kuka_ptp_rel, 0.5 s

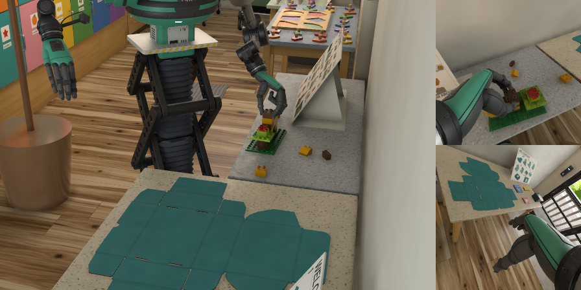R joints 8 142 -50 128 38 5 83, 328 -461 267, 0 0 -100, 100 0 0, 96, tips 15 -12 123, 21 106 124, 4 106 125, -13 107 122, -28 104 102. L joints -15 28 -23 130 -17 -75 95, 379 175 106, 32 -30 -90, -66 -75 2, 25, tips 16 -25 124, 24 -65 125, 7 -66 124, -10 -43 56, -22 -42 51. Torso joints 335. Base. Camera 1891 -763 843, -81 40 -44, 44 90 2

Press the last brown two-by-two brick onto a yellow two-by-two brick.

R: PTP_REL {A1 0.30, A2 0.02, A3 -0.28, A4 0.13, A5 -0.07, A6 0.03, A7 -0.11}
L: PTP_REL {A1 0.07, A2 0.02, A3 0.26, A4 1.37, A5 0.34, A6 -1.26, A7 -0.61}
L: GRIP(10.4)
L: SET_thumb({thumb_x -2.6, thumb_y 14.8, thumb_z 7.9})
L: SET_index({index_x 1.5, index_y -8.6, index_z 3.6})
L: SET_middle({middle_x 0.8, middle_y -5.9, middle_z 2.9})
